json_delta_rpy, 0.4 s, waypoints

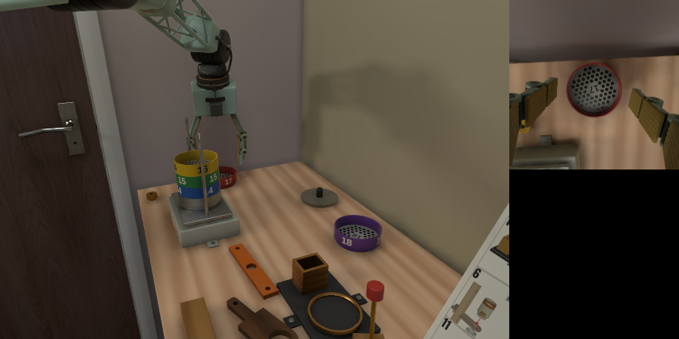R 648 964 877, 3 15 -99, 98 -17 0, 121. Camera 408 -43 1273, 31 87 -39, 94 -35 -3

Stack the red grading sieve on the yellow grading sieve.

{"arm": {"position": {"x": 0.7, "y": -0.2, "z": -43.5}}}
